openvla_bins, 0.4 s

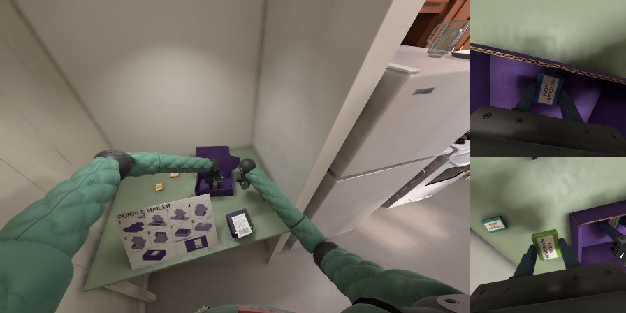R 64 169 984, -1 56 83, -100 3 -3, 44. L -138 219 1087, 0 79 62, -100 3 -3, 44. Base. Head -5 41. Camera 914, 0 -74 -67

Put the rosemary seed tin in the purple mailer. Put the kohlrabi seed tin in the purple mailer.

129 128 128 128 128 128 78 129 130 130 128 128 128 78 128 128 128 128 128
